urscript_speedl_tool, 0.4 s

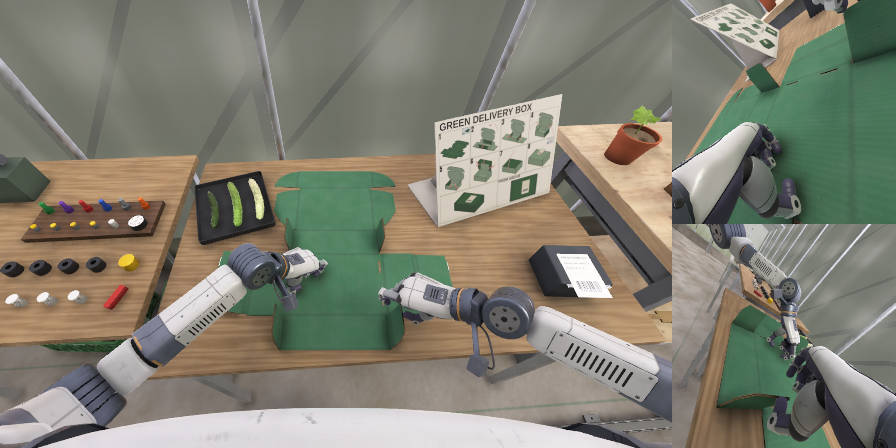R 131 615 237, -32 93 16, -84 -36 40, 19, tips 19 26 103, 16 75 107, 6 44 74, -10 40 66, -21 39 60. L -74 693 341, 2 100 3, -77 3 -64, 25, tips 17 -19 106, 16 -74 107, 6 -44 74, -10 -40 66, -22 -39 60. Base. Head 0 53. Camera 1492, 0 79 61, 100 0 0

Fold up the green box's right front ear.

speedl(in_tool([0.038, 0.091, 0.051, 0.20, -0.12, 0.30]), a=5) # right
rq_move(183) # right
set_thumb([-0.006, -0.013, 0.006]) # right
set_index([0.000, 0.000, 0.000]) # right
set_middle([0.000, 0.000, 0.000]) # right
set_ring([0.000, 0.000, 0.000]) # right
set_little([0.000, 0.000, 0.000]) # right
speedl(in_tool([0.000, 0.000, 0.000, 0.00, 0.00, 0.00]), a=5) # left
rq_move(195) # left
set_thumb([0.001, -0.001, 0.002]) # left
set_index([0.000, 0.000, 0.000]) # left
set_middle([0.000, 0.000, 0.000]) # left
set_ring([0.000, 0.000, 0.000]) # left
set_little([0.000, 0.000, 0.000]) # left
set_base([0.000, 0.000, 0.000])
set_head([0.00, 0.00])
